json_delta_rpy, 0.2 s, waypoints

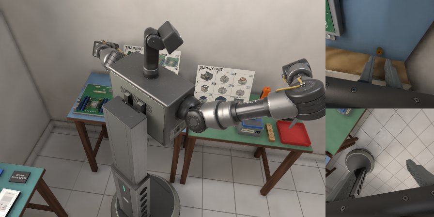R 400 -490 1321, 0 0 -100, 0 -100 0, 110. L 416 654 897, 19 -28 -94, 83 56 0, 22. Base. Camera -523 -547 2129, 53 44 -73, 67 -74 4

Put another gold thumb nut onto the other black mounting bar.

{"right": {"position": {"x": 0.3, "y": -0.2, "z": -0.2}}, "left": {"position": {"x": -0.2, "y": 0.9, "z": -1.7}}}
